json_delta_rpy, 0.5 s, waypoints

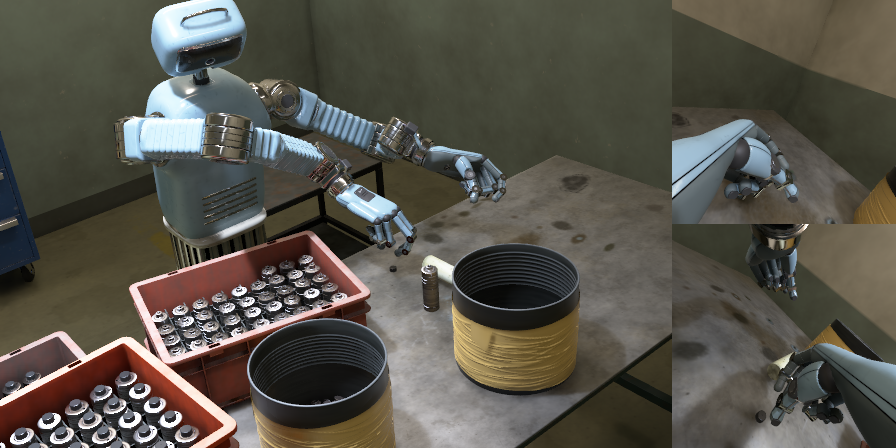R 471 184 865, -2 -1 -100, 93 36 -2, 29, tips 16 67 126, 26 112 128, 7 112 127, -10 63 72, -21 60 63. L 598 351 965, 71 -46 -53, -50 -86 8, 9, tips 17 -66 127, 16 -113 127, 6 -69 81, -9 -63 71, -21 -61 63. Camera 1718 -819 1793, -72 50 -47, 61 79 -10

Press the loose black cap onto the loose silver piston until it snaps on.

{"right": {"position": {"x": -0.1, "y": 0.0, "z": 0.1}, "thumb": {"thumb_x": -0.1, "thumb_y": -0.8, "thumb_z": -0.1}, "index": {"index_x": 0.4, "index_y": 0.2, "index_z": -0.1}, "middle": {"middle_x": 0.0, "middle_y": 0.2, "middle_z": 0.1}, "ring": {"ring_x": -0.3, "ring_y": 0.0, "ring_z": 0.3}, "little": {"little_x": 1.0, "little_y": 0.1, "little_z": -0.2}}, "left": {"position": {"x": 0.1, "y": -0.3, "z": 0.0}, "grip": 1.00, "thumb": {"thumb_x": -0.8, "thumb_y": 41.5, "thumb_z": 0.8}, "index": {"index_x": 7.0, "index_y": -41.3, "index_z": 0.4}, "middle": {"middle_x": 0.0, "middle_y": -83.9, "middle_z": 46.6}, "ring": {"ring_x": -0.1, "ring_y": -0.1, "ring_z": -0.3}, "little": {"little_x": 1.1, "little_y": 0.2, "little_z": -0.6}}}
